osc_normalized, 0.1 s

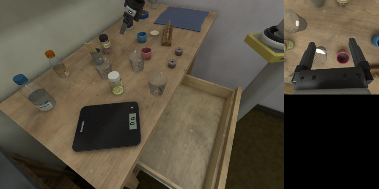R 686 -194 331, 47 -17 -87, -34 -94 0, 68. Camera 685 395 599, -5 -61 -79, -99 15 -5

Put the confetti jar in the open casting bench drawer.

[0.103, -0.100, -0.029, -0.027, -0.029, -0.013, -1.00]
